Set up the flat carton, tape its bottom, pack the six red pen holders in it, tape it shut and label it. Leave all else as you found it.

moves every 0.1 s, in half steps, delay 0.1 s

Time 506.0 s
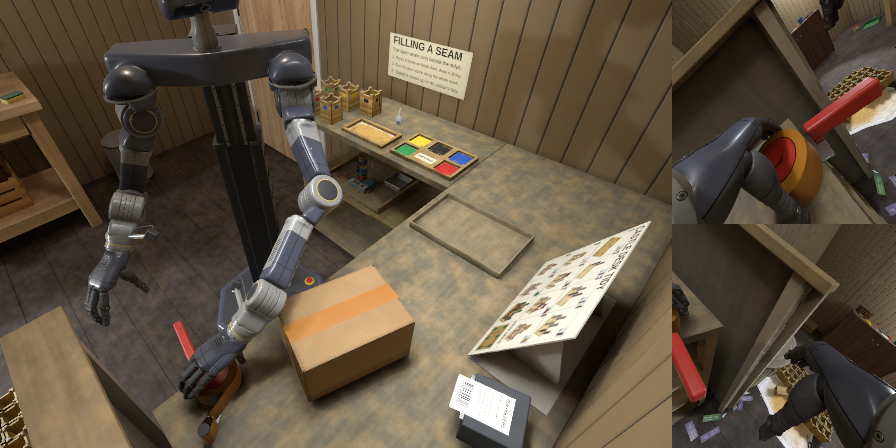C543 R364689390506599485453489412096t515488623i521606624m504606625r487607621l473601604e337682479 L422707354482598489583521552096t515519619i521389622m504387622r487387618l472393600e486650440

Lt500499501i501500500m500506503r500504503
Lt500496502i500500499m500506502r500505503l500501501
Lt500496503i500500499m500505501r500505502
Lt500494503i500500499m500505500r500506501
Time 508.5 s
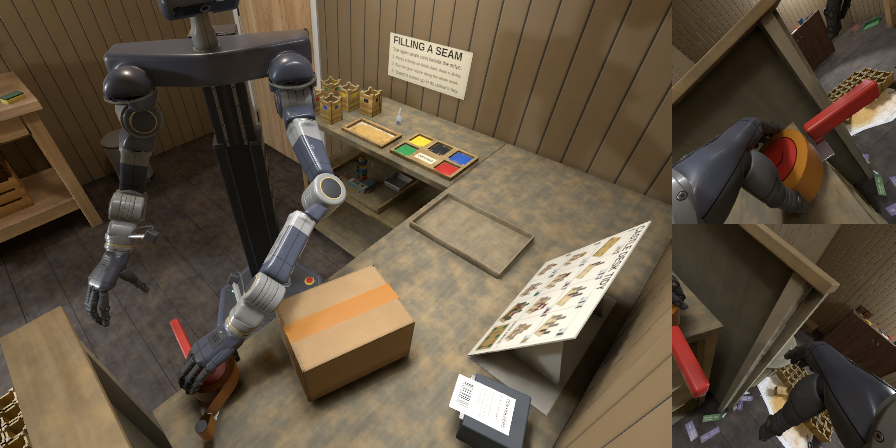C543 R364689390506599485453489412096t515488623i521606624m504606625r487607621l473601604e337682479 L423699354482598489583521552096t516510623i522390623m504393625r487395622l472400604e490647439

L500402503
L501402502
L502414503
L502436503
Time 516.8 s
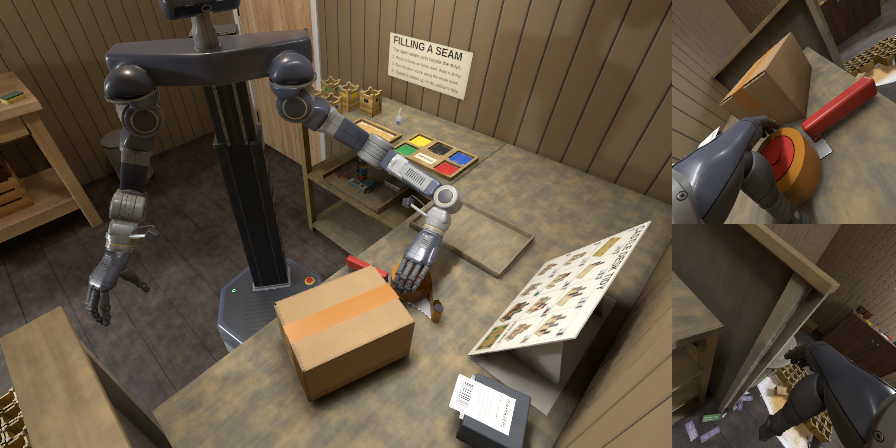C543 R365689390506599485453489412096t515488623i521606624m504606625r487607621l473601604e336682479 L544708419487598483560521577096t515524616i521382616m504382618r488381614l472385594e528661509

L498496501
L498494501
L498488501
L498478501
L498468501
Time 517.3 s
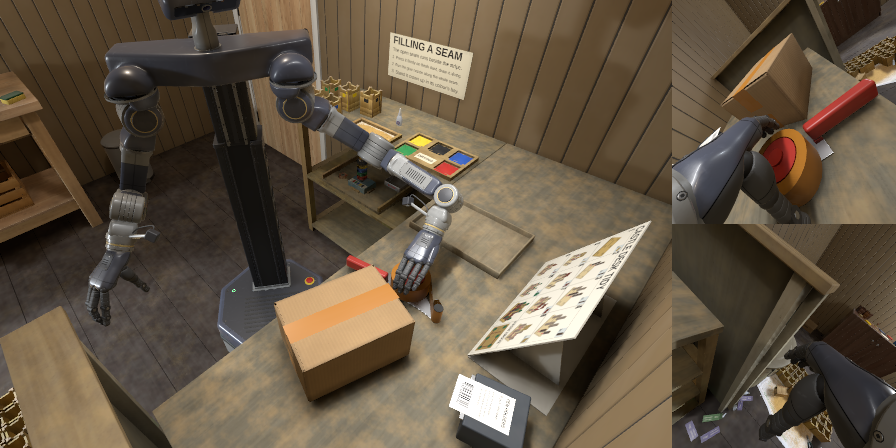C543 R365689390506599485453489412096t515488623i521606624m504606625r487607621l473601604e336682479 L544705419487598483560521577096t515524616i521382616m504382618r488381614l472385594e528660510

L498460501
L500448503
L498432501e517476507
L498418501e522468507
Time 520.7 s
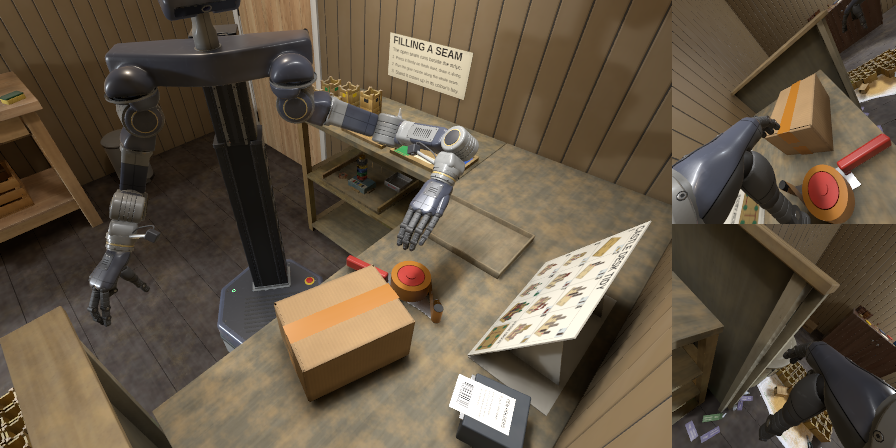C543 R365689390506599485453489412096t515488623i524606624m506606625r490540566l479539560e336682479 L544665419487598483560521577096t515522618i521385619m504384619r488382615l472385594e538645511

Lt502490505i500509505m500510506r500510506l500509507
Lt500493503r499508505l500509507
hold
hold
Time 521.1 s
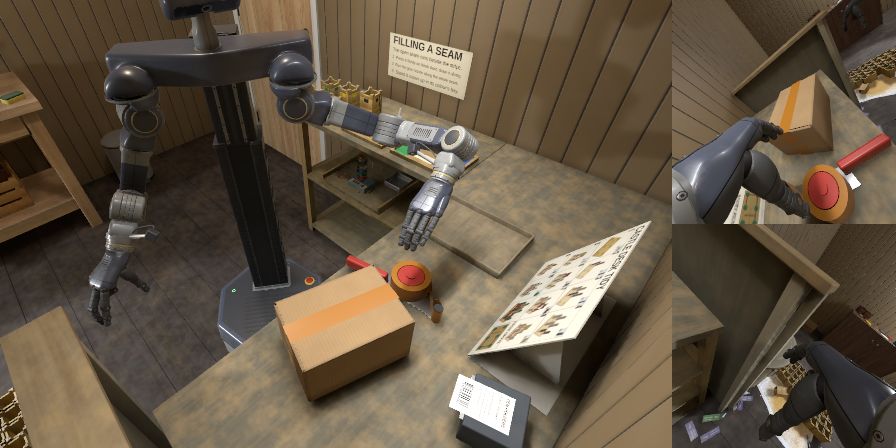C543 R365689390506599485453489412096t515488623i524606624m506606625r490540566l479539560e336682479 L544665419487598483560521577096t516513623i521394624m504393625r487392621l472395602e538645511

Lr500501500
R504492499500498500500t499508501i500488501m500492500 L491494501t500495501i500505501m500505500r500506500l500504502
R516480491498496501500t499511501i500484501m500488500 L478484500500502500500l500504502
R529462482496494501500t500512501i500486501m500488500 L463472496498504501500t500492501i500506501m500505500r500505500l500504502
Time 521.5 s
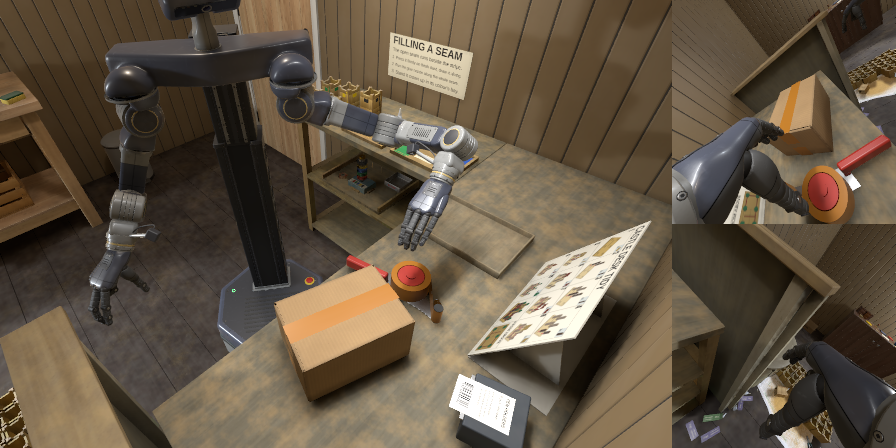C543 R366687389506599484455488412087t515495624i524595625m506599625r490540566l479539560e335681476 L542664419487598484560521577096t515508624i521398625m504397625r487397622l472401605e538645511

R542446473496492501500t500512500i500488500m500488500 L447458493497504502500t500493500i500506500m500505500r500505500l500505502
R555432467496490501500t500512500i500488500m500488500 L433450491497506502500t500494500m500505500r500505500l500505502
R561424462494490502500t500512500i500489500m500488500e499444393 L425444491498508504500t499495500i500505500m500505500r500505500l500505502e508484490
R563424461494490502500t500512500i500489500m500488500e509440398 L425444491498508504500t499494500i500505500m500505500r500505500l499506501e508480487
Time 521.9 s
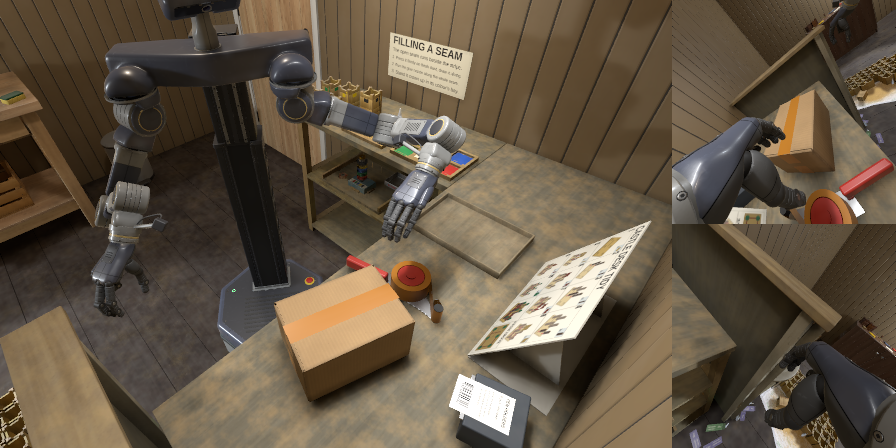C543 R378673382506598481461485409058t515509624i524580626m506584625r490540566l479539560e334672456 L529653416484597482563524574082t515501624i521405625m504403625r487403622l473410609e539643509

R561426465494490502500t500511500i500489500m500488500e520444410 L429446493497506502500t500494500i500506500m500505500r500505500l499504500e507484485
R549438473494490502500t500510500i500494500m500488500 L441454495497504502500t500494500i500505500m500505500r500505500l499502500e506488484
R535454480496492501500t500508500i500495500m500495500 L456466497498504504500t500495500i500505500m500505500r500505500e504490485
R519472489t500503500i500498500m500496500 L472480498t500495500i500505500m500505500r500505500l499497498
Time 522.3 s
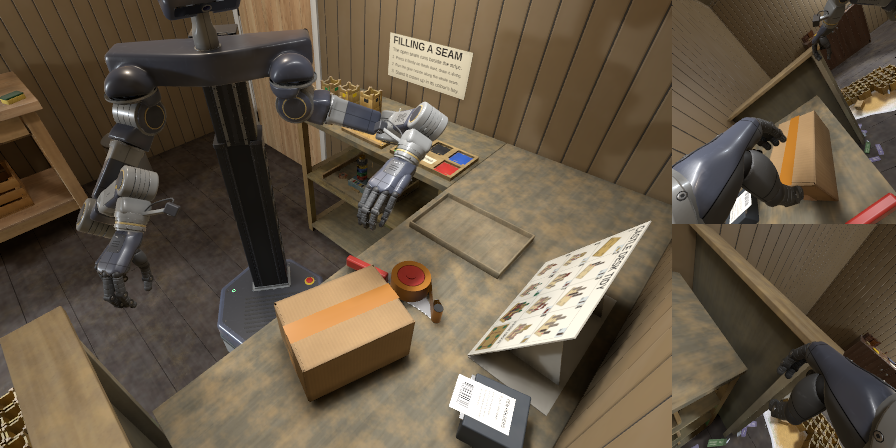C543 R390660375506597478468481407034t515521625i524571626m506571625r490540566l479539560e338661440 L516644414482597481565526571069t515494624i521411625m504409625r487409622l473417611e540640507

Rt500500499i500499500m500499500 Lt500495500i500505500m500505500r500505500l499497498
R498498501t500503499i500497499m500496499l500500499 Lt500495500i500505500m500505500r500505500l499492498
Rt500502500i500500499m500499500 L497498502t500495500i500505500m500505500r500505500
Rt500504500i500498500m500498500 Lt500496500i500505500m500505500r500505500
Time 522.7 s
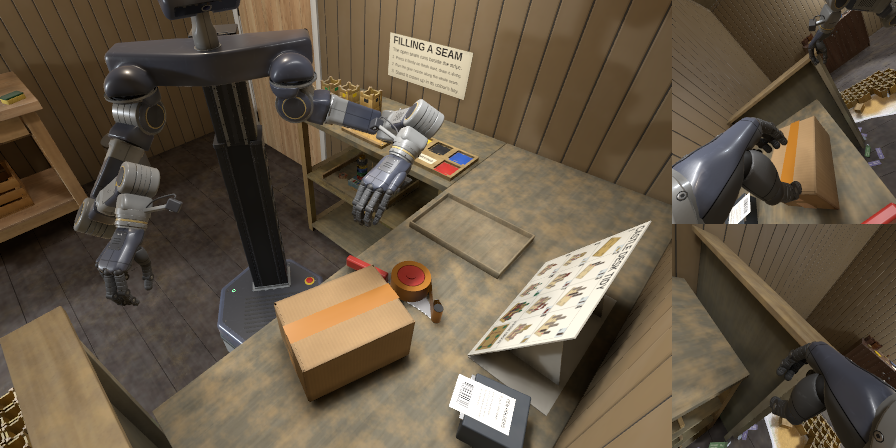C543 R391658375506597478468481407029t515524624i524568625m506568625r490540566l478539559e339660439 L515643414481596481565527571057t515488624i521418625m504415625r487415622l472412610e540640506

Rt501507499i499497500m500497499r500500497l501501498 Lt500496500i500505500m500505500r500505500
Rt500499500i500501500m500501500r500500501l501500500 L500498503t500496500i500505500m500505500r500505500
R497500502t500498500i500502500r500500501 Lt500496500i500505500m500505500r500505500
Lt500497500i500505500m500505500r500505500
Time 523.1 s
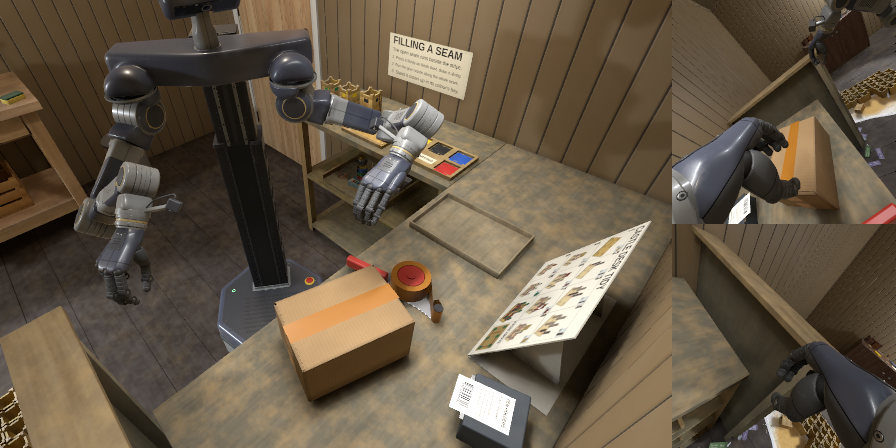C543 R391659375506597478468481407027t515526624i524568625m506569625r490540566l479539559e339660439 L515643414481596481565527571046t515484624i521424625m504421625r487421622l472409609e540640506

Rl500500501 Lt500497500i500505500m500505500r500505500
R497498502 Lt500497500i500505500m500505500r500505500
Lt500497500i500505500m500505500r500505500
Lt500497500i500505500m500505500r500505500
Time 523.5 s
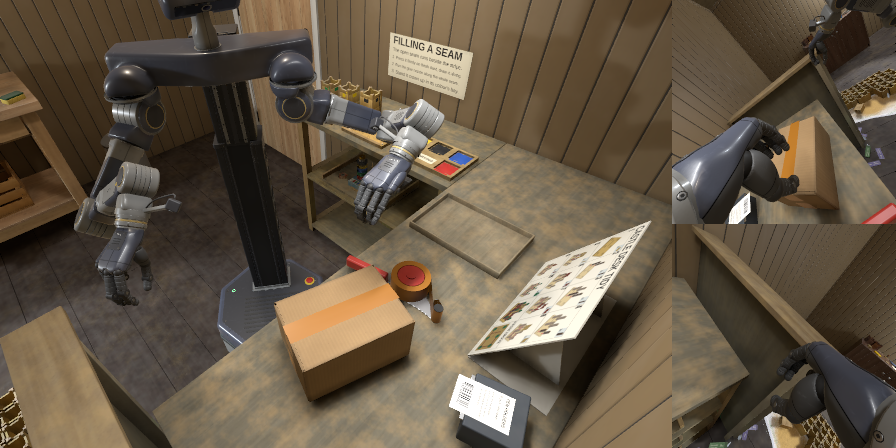C543 R390659375506597478468481407030t515525624i524569625m506569625r490540566l479539560e339660439 L515643414481596481565527571037t515480624i521430625m504427625r487427622l472409609e540640506

Lt500497500i500505500m500505500r500505500
Lt500497500i500505500m500505500r500505500
Lt500497500i500505500m500505500r500505500
Lt500496500i500505500m500505500r500505500 B501500502
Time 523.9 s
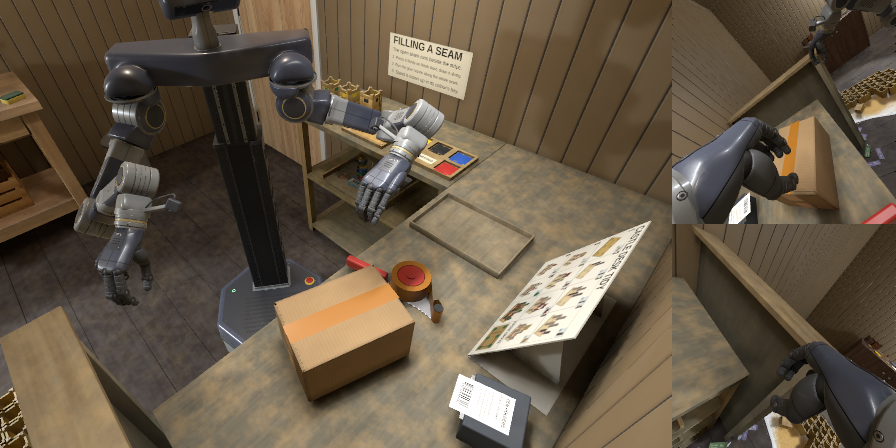C543 R390658375506597478468481407030t515525624i524569625m506569625r490540566l479539560e339660439 L515643414481596481566527571027t515477624i521436625m504434625r487433622l472409609e540640506

Li500505500m500505500r500505500 B503499509
R498500501 Lt500496500i500505500m500505500r500505500 B507498520
Lt500496500i500505500m500505500r500505500 B511496532
Lt500496500i500505500m500505500r500505500 B515495543
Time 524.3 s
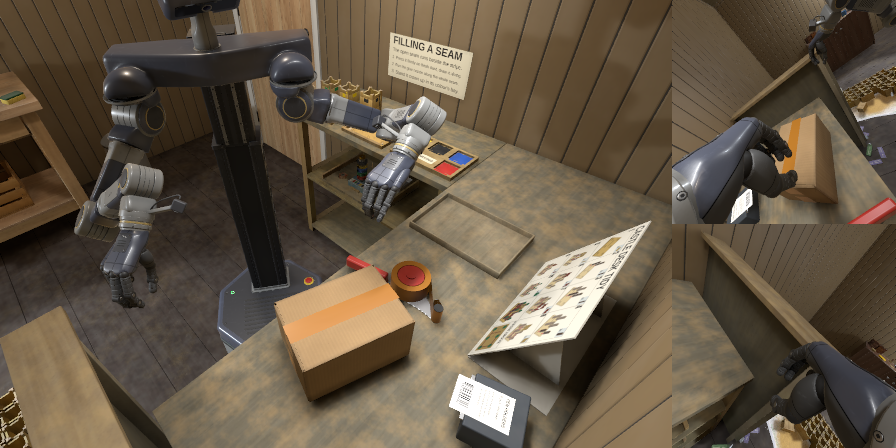C543 R398658371507597478473481406030t515525624i524569625m506569625r490540566l479539560e343660432 L520643418482596480561527574017t515473624i521442626m504440625r487439622l472409609e540640510

Lt500496500i500506500m500505500r500505500 B518494552
Lt500496500i500506500m499505500r500505500 B521494560
Lt500496500m499505500r500505500 B524493567
Lt500496500m500506500r500505500 B525492573
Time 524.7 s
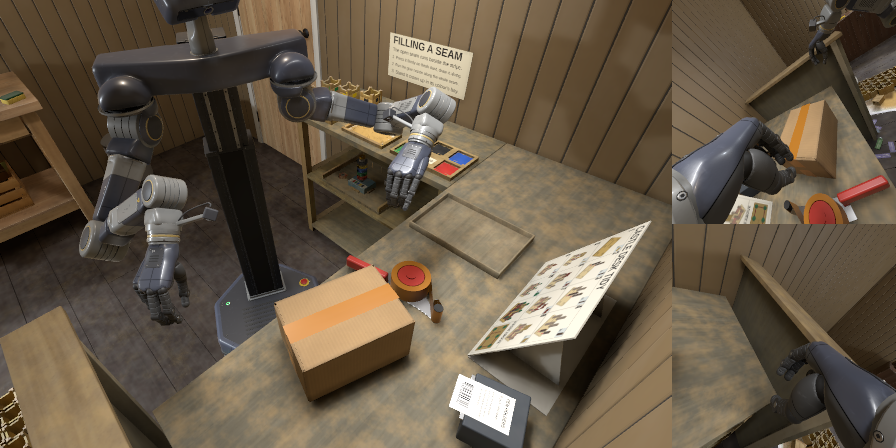C543 R423659360511597480491481402030t515525624i524569625m506569625r490540566l479539560e358660411 L535643428486596477547527584006t515468624i521448626m504446626r488445622l472409609e538640523

Lt500496500 B526492576
Lt500496500 B527493576
Lt500496500 B527493575
Lt500496500 B525493573
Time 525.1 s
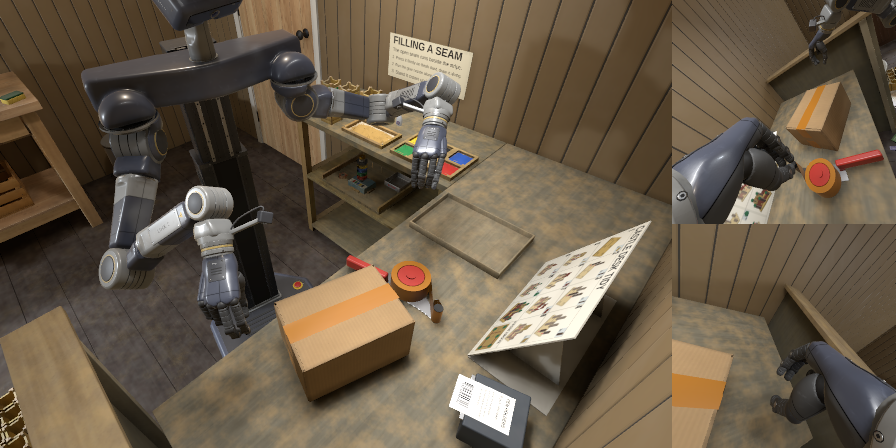C543 R453659355515597482511481402030t515525624i524569625m506569625r490540566l479539560e376660393 L549643444491596475529527592000t516464624i521449626m504450626r488449622l472409609e534640536

Lt499496500 B523493568
Lt499496500 B521493562
Lt500495500 B519494554
Lt501495498i500503499m500501499 B516495545
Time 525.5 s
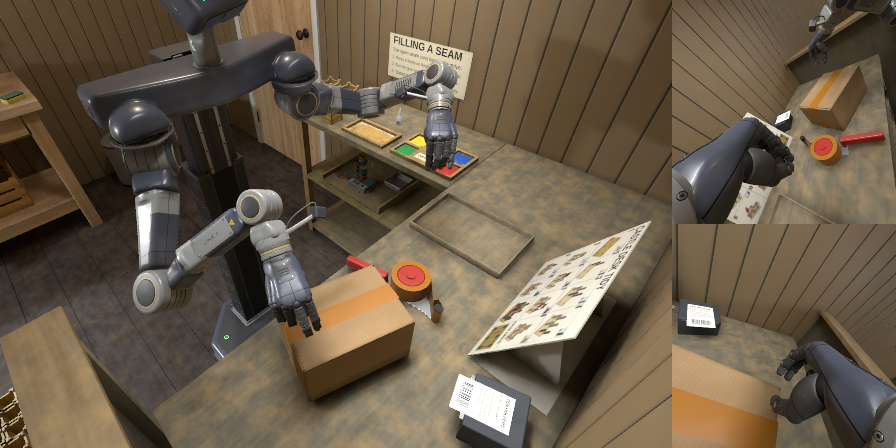C543 R487659356518597486532481407030t515525624i524569625m506569625r490540566l479539560e407660375 L560643464497596473508527596000t515460625i521448626m504450626r488449622l472409609e524640552

Lt501491497i500506498m500502499 B512496534
Lt500496498i500504498m500501499 B507498522
L496498501t500497499 B503499511
Li499503499
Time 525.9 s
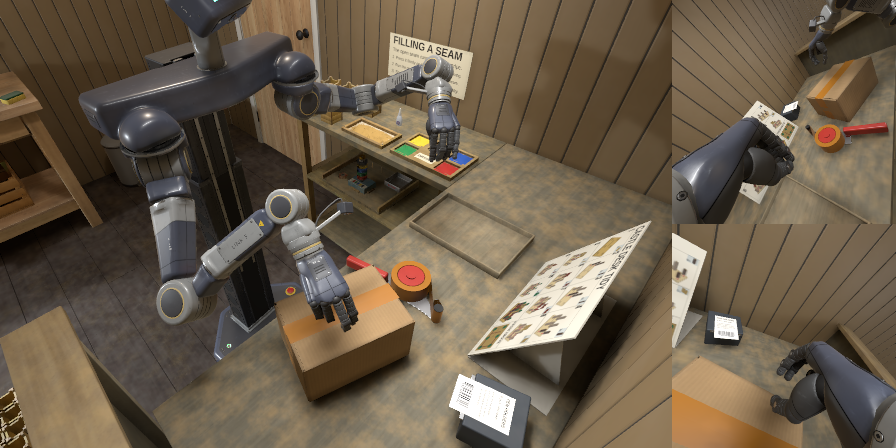C543 R498659358519597488539481410030t515525624i524569625m506569625r490540566l479539560e417660371 L563643471499596473501527596000t515459624i522449625m504450625r488449622l472409609e520640556

hold
hold
hold
hold
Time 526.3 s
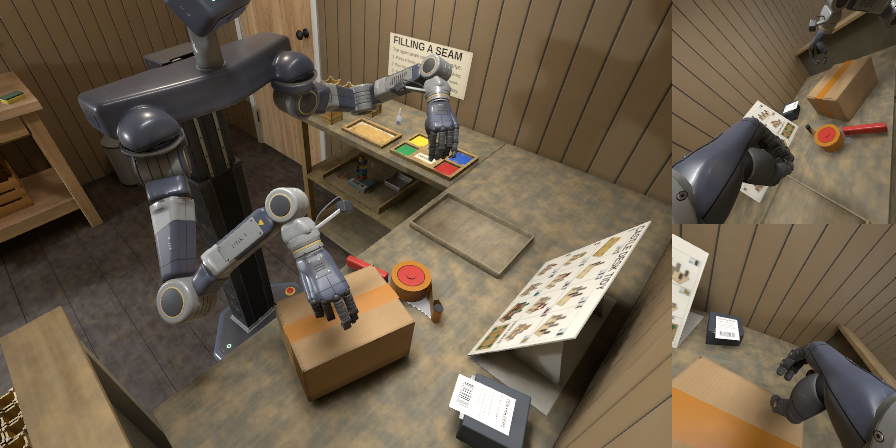C543 R498659358519597488539481410030t515525624i524569625m506569625r490540566l479539560e416660371 L563643471499596473501527596000t515459624i521449626m504450625r488449622l472409609e520640556

hold
hold
R513498494497494500500
R532498487493488497500
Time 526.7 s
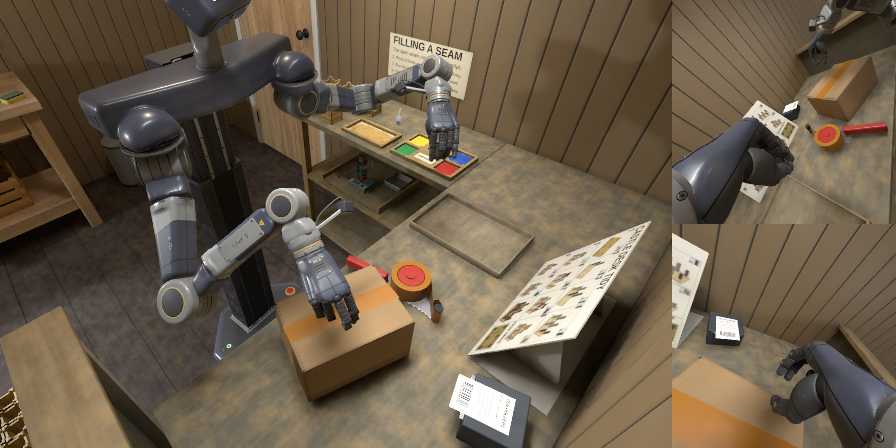C543 R498659358519597487539481410030t515524624i524569625m506569625r490540566l479539560e416660371 L563643471499596473501527596000t515459624i521449626m504450625r488449622l472409609e520640556

R554498479489482495500
R572500474487476495500
R584502470487470495500e516480489
R589506467484468494500e516480489
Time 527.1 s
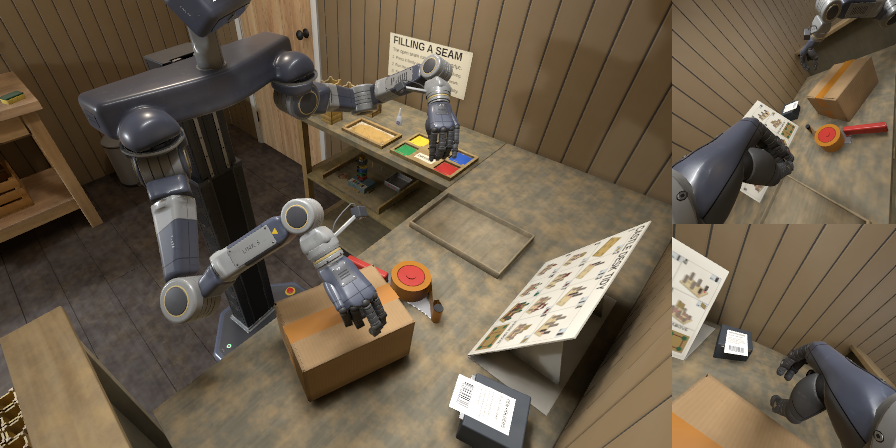C543 R512659353524596483552473419030t515524624i524569625m506570625r490540566l479539560e419658370 L563643471499596473501527596000t515459624i521449626m504450625r488449622l472409609e520640556

R586520466483470493500e515488497
R581536470484470491500
R575554472485472493500
R570566475487474495500
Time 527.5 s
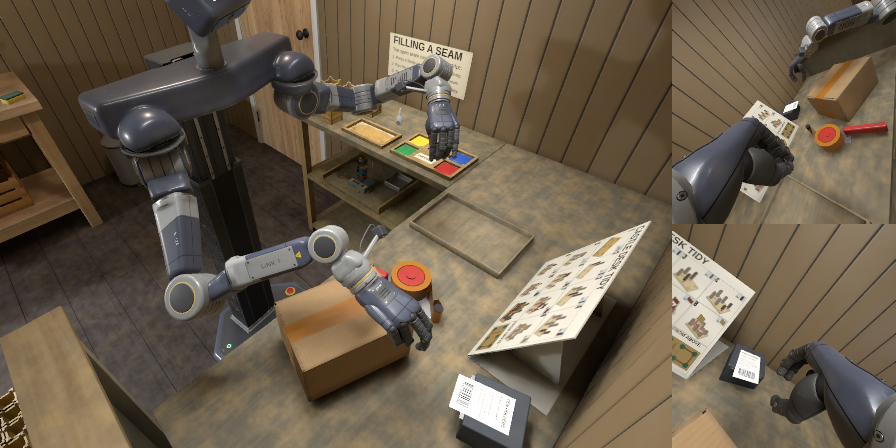C543 R534666345533592478569461439030t515524624i524569625m506570625r490540566l479539560e424655369 L563643471499596473501527596000t515459624i521449626m504450625r488449622l472409609e520640556

R564568477488478494500
R557564477488480494500
R542550483492484496500
R526534489495488496500
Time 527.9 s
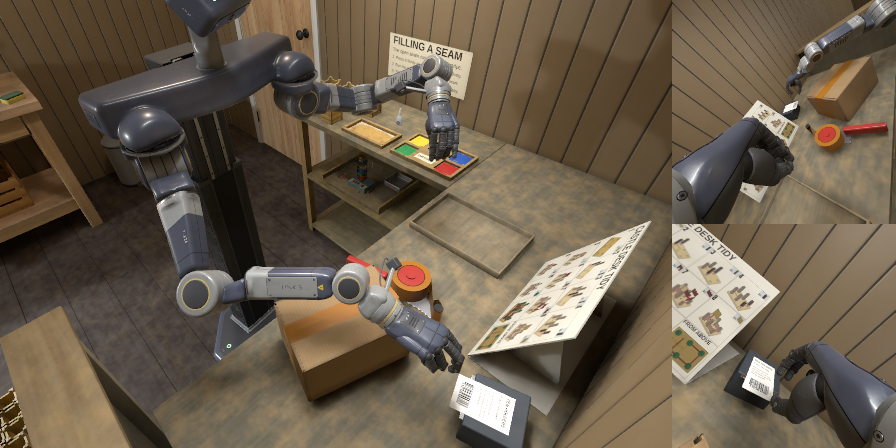C543 R547679340539589477576455453030t515524624i524569625m506570625r490540566l479539560e429655371 L563643471499596473501527596000t515459624i521449626m504450625r488449622l472409609e520640556

R514516495
R502504499
R497498500499500498500
hold
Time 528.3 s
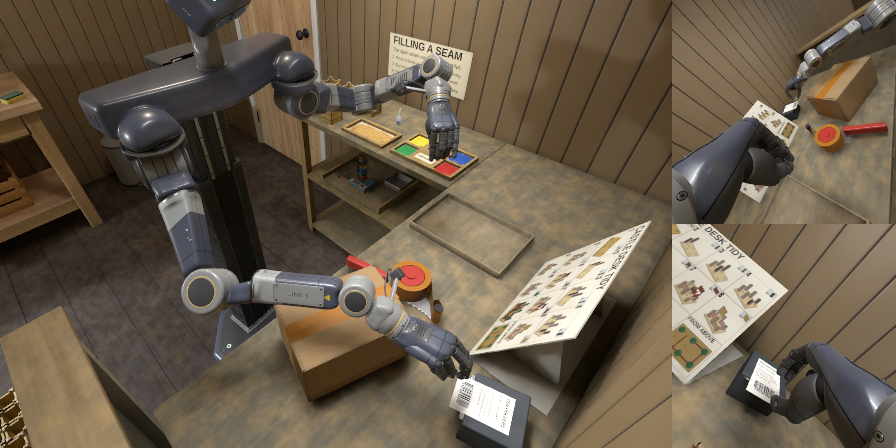C543 R549682339541588476576453456030t515524624i524569625m506570625r490540566l479539560e430655372 L563643471499596473501527596000t515459624i521449626m504450625r488449622l472409609e520640556

hold
R500516497e504496499
R503534493
R506548491
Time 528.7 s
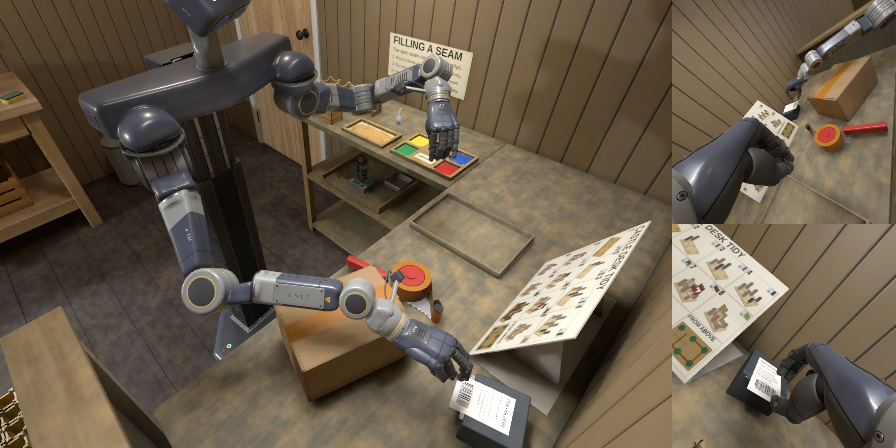C543 R550685339541588476576453456030t515524624i524569625m506570625r490540566l479539560e430655372 L563643471499596473501527596000t515459624i521449626m504450625r488449622l472409609e520640556

R509554489
R514546488
R514532488
R512516489
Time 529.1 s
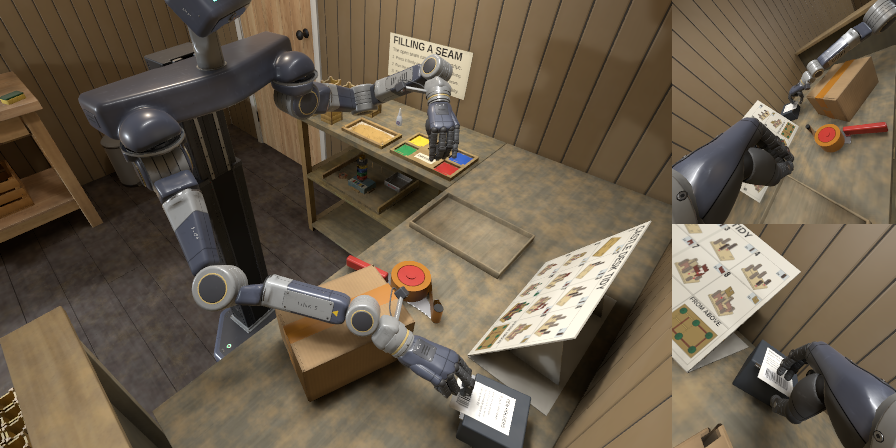C543 R553696336541588476576453456030t515524624i524569625m506570625r490540566l479539560e435656375 L563643471499596473501527596000t515459624i521449626m504450625r488449622l472409609e520640556

R510506490
R508498494
R505496497
R502498499
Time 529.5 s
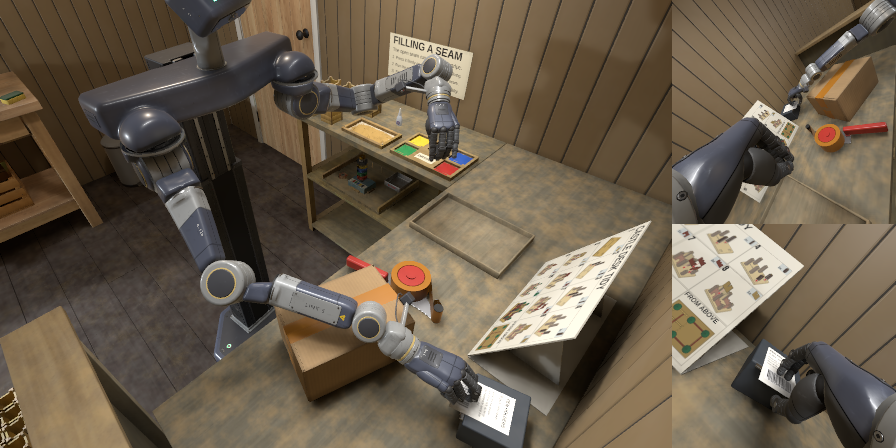C543 R556696334541588476576453456030t515524624i524569625m506570625r490540566l479539560e439654376 L563643471499596473501527596000t515459624i521449626m504450625r488449622l472409609e520640556

hold
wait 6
Rt500504500i500496500m500495500
hold
Ri500496500m500495500
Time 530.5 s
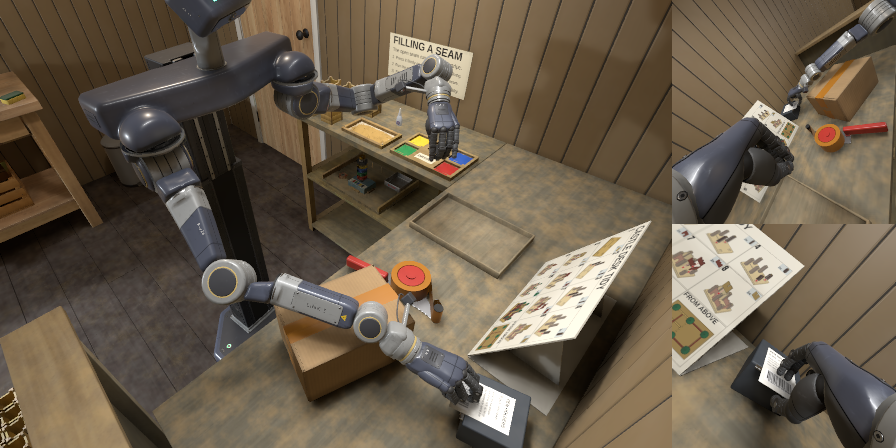C543 R556696334541588476576453456026t515526624i524567625m506567625r490540566l479539560e439653376 L563643471499596473501527596000t515459624i521449626m504450625r488449622l472409609e520640556

Rt500503500i500496500m500495500
Ri500496500m500495500
Rt500503500i500496500m500495500
Rt500504500i500495500m500494499
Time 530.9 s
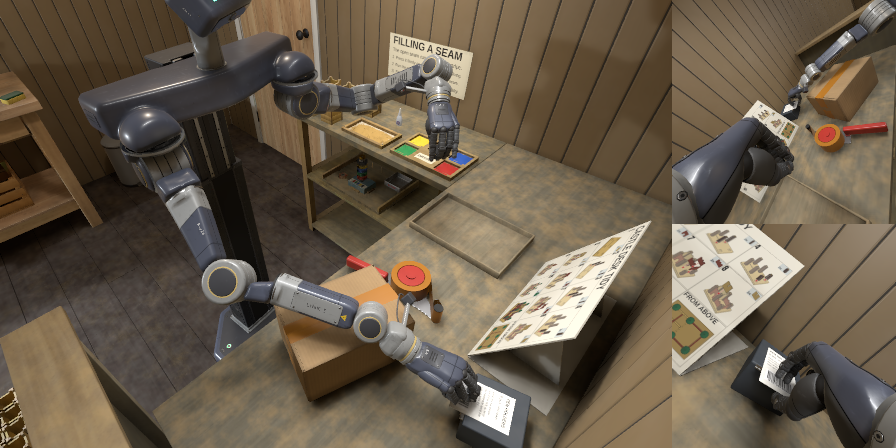C543 R556696334541588476576453456019t515528624i524563625m506563626r490540566l479539560e439653376 L563643471499596473501527596000t515459624i521449626m504450625r488449622l472409609e520640556

Ri500495500m500494499
Rt500501500i500495500m500498499
Ri500495500m500499499
Ri500497500
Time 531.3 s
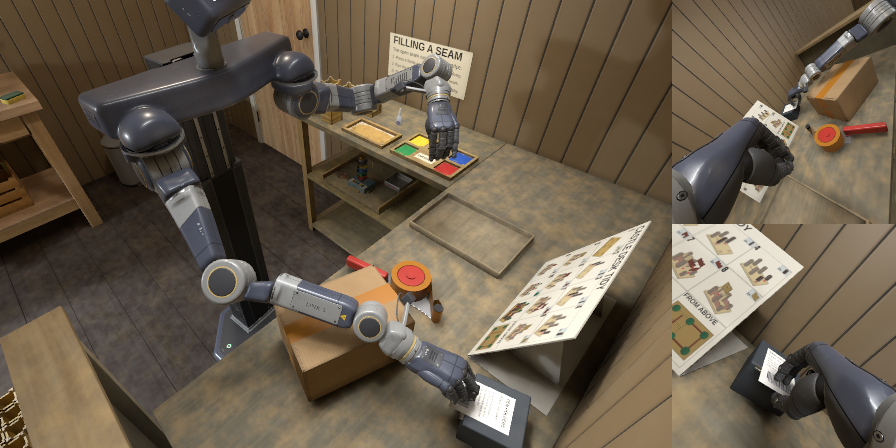C543 R556696334541588476576453456015t515529625i524557626m506561626r490540566l479539560e439653376 L563643471499596473501527596000t515459624i521449626m504450625r488449622l472409609e520640556

Rt500508498i499498499m500496499r500500499l500500499
R497502502t500512497i499496498m500495498r500500497l500500497
Rt500510498i499497498m500496499l501500497
Rt501508498r500500497
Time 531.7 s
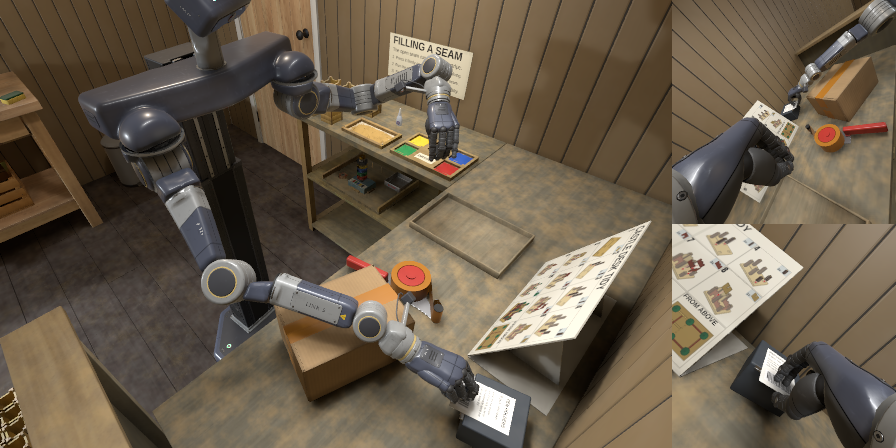C543 R556696335541588476576452456011t515531624i524556625m506558625r490540564l478539557e439654376 L563643471499596473501527596000t515459624i521449626m504450625r488449622l472409609e520640556

Rr500501498l501501498
Rr500501498
Rl500501499
hold
hold
hold
Li500503499
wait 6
R497502500
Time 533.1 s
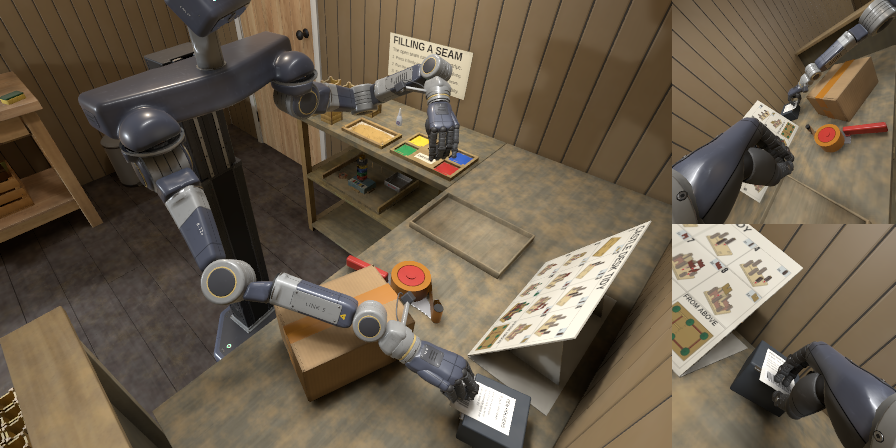C543 R556696335541588476576452456011t515531624i523556625m506558625r490541561l479540555e439654376 L563643471499596473501527596000t515459624i521449626m504450625r488449622l472409609e520640556

R497498500
R499494498
R500488500t501508498i500497499m500496498r500501499l500500499
R500480500t501509498r500501498
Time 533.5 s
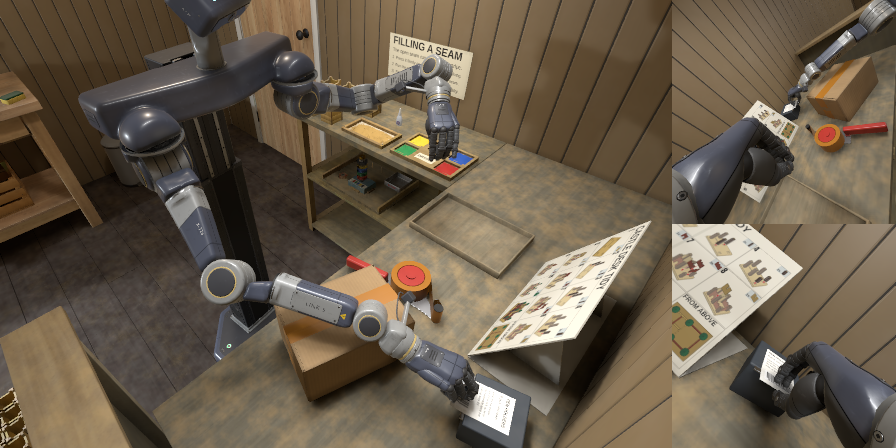C543 R556695335541588476576453456006t515534623i523554624m506556624r490541561l479540555e439653376 L563643471499596473501527596000t515459624i521449626m504450625r488449622l472409609e520640556

R502476499500498500500t501508498i500497499m500498499l500500498
R502470499t501506498i499496499m500498499r500500498
R500458500t501505499i499495499m500497500
R497442502t501506498i498494498m500497499r500501498l500501499
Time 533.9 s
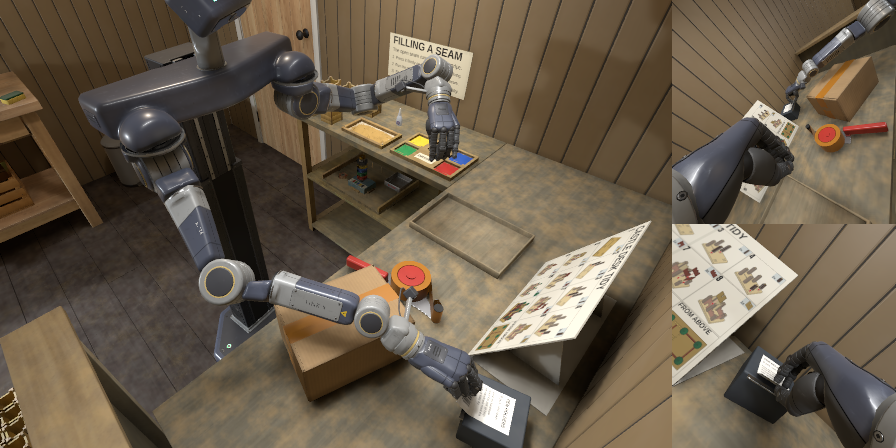C543 R557690334541588477577453456000t515539622i523554624m506554623r490542559l478540554e439651374 L563643471499596473501527596000t515459624i521449626m504450625r488449622l472409609e520640556

R494424502t501508498i499493498m499496499l500501499e494470477 L496498501
R494410502t501508497i499494498m499495498r500501498l500501498e496462473
R493408500e498460477
R494418502t501509497i498494498m500494498r500501498
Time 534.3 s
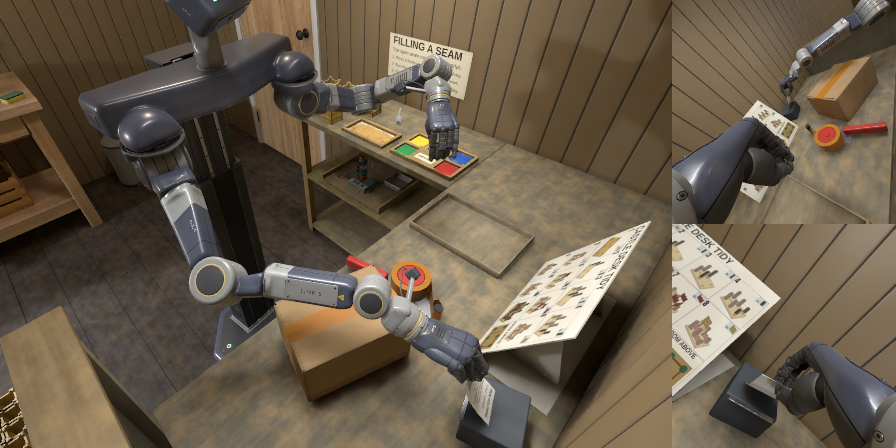C543 R556670334541588477577453456000t515540622i523551624m506552623r490543557l478541552e437644368 L563643471499596473501527596000t515459624i521449626m504450625r488449622l472409609e520640556

R496438501m500495498
R497462502i498493498
Rt501510497i499493497m500495498
hold
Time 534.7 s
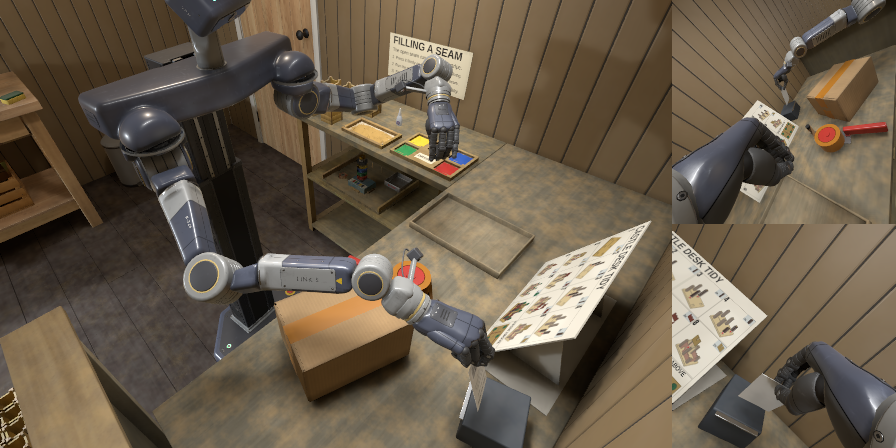C543 R556661335541588477577453456000t515540623i522551625m506552624r490543556l478541551e437640367 L563643471499596473501527596000t515459624i521449626m504450625r488449622l472409609e520640556

Rt501511496i499493497
hold
R492494506500498500500m499494497 L493498493
R481486515500492497500 L485500479500502500500
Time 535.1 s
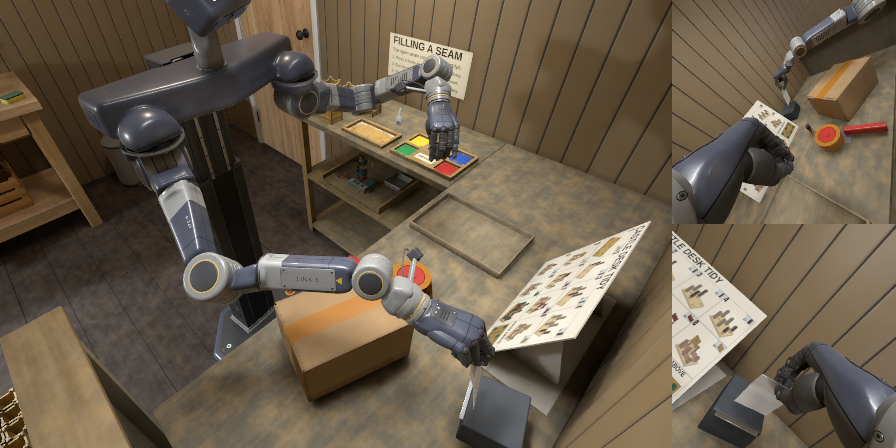C543 R556661335541588477577453457000t515540623i523550624m506552624r490543556l478541551e436640367 L563643470499596473501527596000t515459624i521449626m504450625r488449622l472409609e520640556

R465476527499486496500 L476502458497504500500
R450466540499480496500 L465502436497504500500
R440456550501474494500e433502474 L456502423497506500500e522504472
R434450556500470493500e428496474 L452504417496506501500e526500467
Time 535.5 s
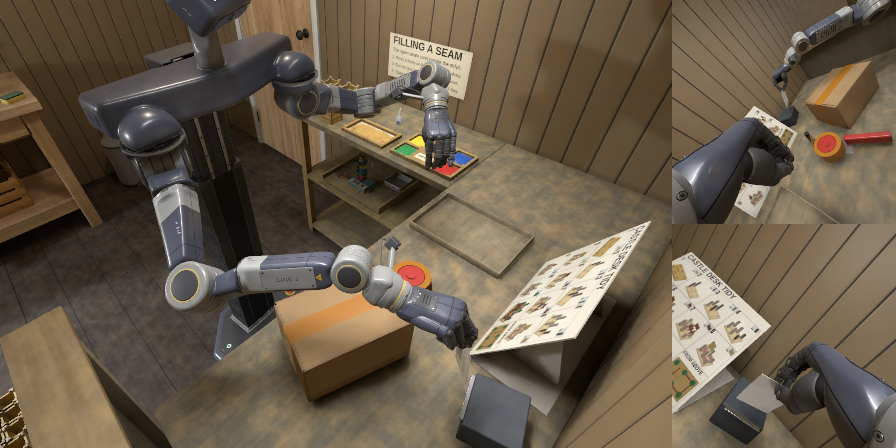C543 R546654343547587483581450468000t515540623i523551624m506551624r490543556l478541551e425643362 L557644458498596472504528596000t515459624i521449626m504450625r488449622l472409609e524641551

R432450560500468493500e429496479 L451506412494506499500e527502462
R431452563501468494500 L451506410494506499500e530504455
R431456563501468494500 L453508411496506501500e530504449
R431466563500466493500 L452514414496506501500e528504449
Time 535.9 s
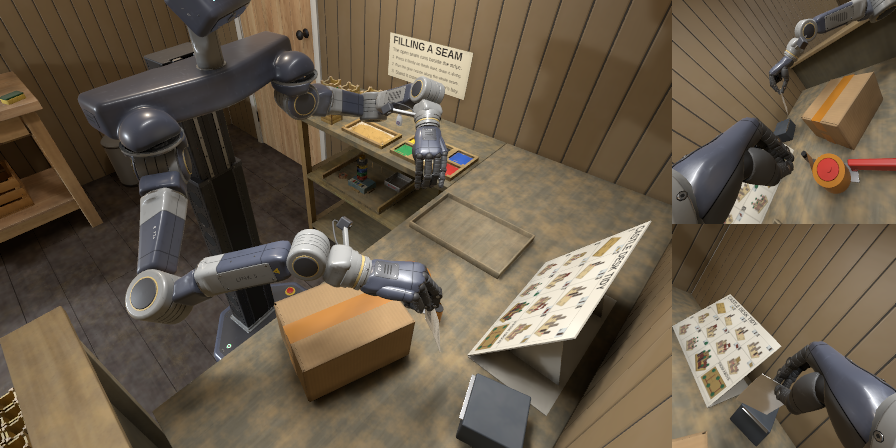C543 R532644357554584494583446488000t515540623i523551624m506551624r490543556l478541551e409642358 L547645438496595469509531595000t515459624i521449626m504450625r488449622l472409609e530641542

R430482564501466492500 L453520416494506499500e524508447
R427498566501464492500 L454528417494506499500e520512445
R425510567500464493500 L455534419494506499500e516514442
R426516569500464493500 L457538421496506501500e512516440
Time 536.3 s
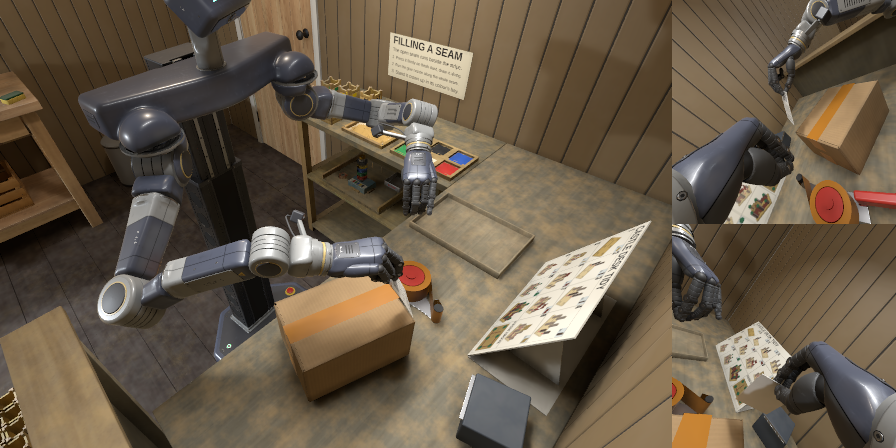C543 R517642371559580509580441509000t515540623i523551624m506551624r490543556l478541551e395648361 L537652419495594466513534593000t515459624i521449626m504450625r488449622l472409609e535643530

R429518566500464493500 L458538422496506501500e509516440
R433518561500466493500 L461536427494504499500
R445514551501472494500 L468530440496504498500
R459510539502480496500 L476520458
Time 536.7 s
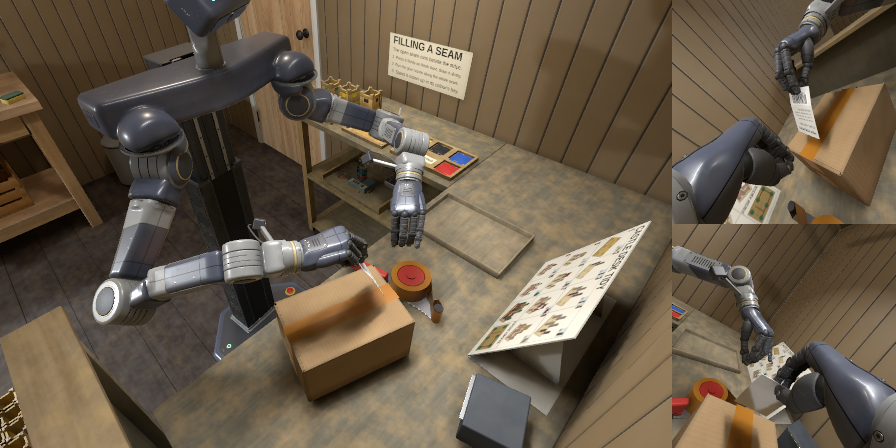C543 R503646384560577522572436527000t515540623i523551624m506551624r490543556l478541551e386658369 L529660402493593464517537591000t515459624i521449626m504450625r488449622l472409609e536646518

R476506524502488499500 L486510476
R489502512500494500500t500510497i498492497m500493496 L493504493498500501500
hold
R500500503
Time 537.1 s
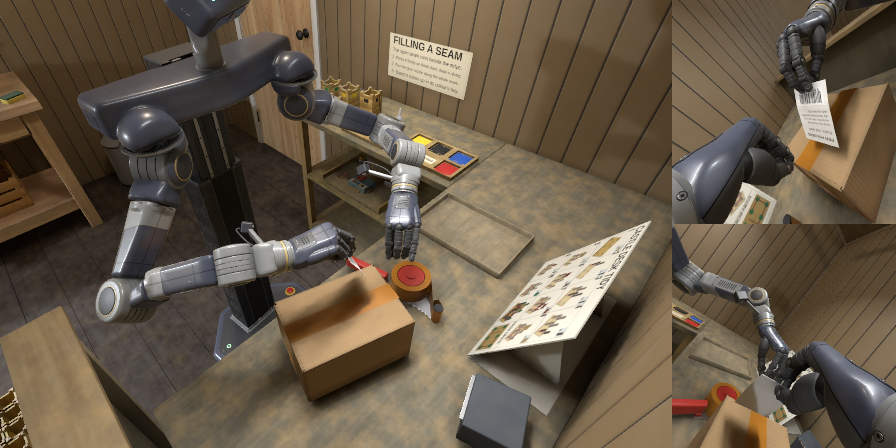C543 R499647388559576526570436531000t515540623i523550625m507551624r490543556l478541551e385661372 L527661399493593463517537591000t515459624i521449626m504450625r488449622l472409609e536647515

Rt500512496
hold
hold
R501500502
L500498503
